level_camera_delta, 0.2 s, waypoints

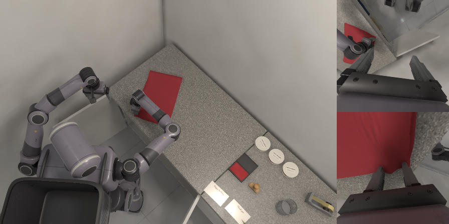R -224 1621 717, -16 99 5, -27 0 -96, 46. L -372 1274 636, 0 100 0, -100 0 6, 94. Camera 2509, -1 92 39, 100 1 0

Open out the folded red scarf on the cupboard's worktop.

R501509498499500501490 L501500501500500500500
